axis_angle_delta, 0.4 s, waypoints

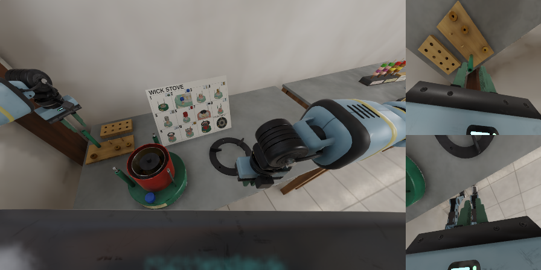R 295 -142 202, 2 1 -100, 6 -100 -1, 12. L 535 540 192, 0 -1 -100, -84 54 -1, 28. Base. Camera 138 1 617, 64 0 -77, 1 -100 0

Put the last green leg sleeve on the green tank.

right position: 0.0 0.0 0.0
left position: 2.0 2.4 -2.4; rotation: 0.04 -0.03 1.00 7.7
base: 0.0 0.0 0.0
